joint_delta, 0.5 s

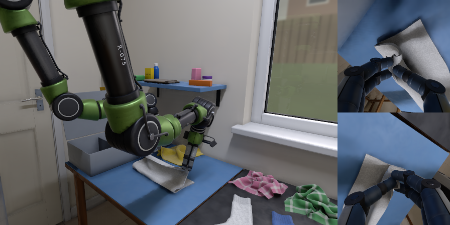R joints -4 10 87 17 -83 161, 491 -157 85, -41 0 -91, -81 -46 36, 0, tips 0 -4 141, 12 5 144, -12 6 144. L joints -13 13 80 25 -81 153, 494 69 74, -41 0 -91, 66 -69 -30, 0, tips 0 7 142, 12 -9 145, -12 -10 145. Torso joints 713. Base. Camera -126 -588 467, 74 64 -22, 65 -76 1

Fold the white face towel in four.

R504590306492547501500t500519488i500484492m500483491 L511586315519533471500t500478488i500519491m500519491 B500500500
